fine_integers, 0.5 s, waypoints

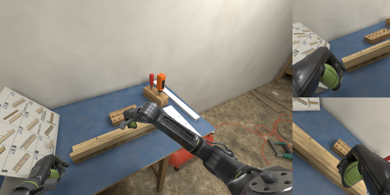R 529 -165 909, 10 7 -99, 98 17 11, 0, tips 21 44 80, 17 46 124, 6 43 75, -10 40 66, -23 39 60. L 469 130 899, 27 -40 -87, -95 1 -30, 0, tips 21 -44 80, 18 -45 124, 6 -44 75, -10 -40 66, -22 -38 59. Base. Camera 99 -38 1448, 69 -36 -63, -45 -89 0
52914,-16549,90945,19990,23756,1750,0,2091,4450,8004,1744,4628,12388,614,4345,7474,-1020,3981,6628,-2263,3859,6006,46864,12960,89862,20256,-21723,7623,0,2053,-4362,8044,1776,-4518,12354,608,-4356,7469,-975,-4021,6642,-2230,-3848,5943,0,0,0

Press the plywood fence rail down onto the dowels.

52977,-25214,90672,21511,22653,6119,0,2073,4427,7979,1733,4790,12418,610,4329,7476,-1024,3979,6641,-2260,3859,5996,52209,7706,90655,21059,-21668,6126,0,2055,-4417,8054,1751,-4693,12389,614,-4300,7488,-985,-4034,6665,-2179,-3844,6012,6,-4,0
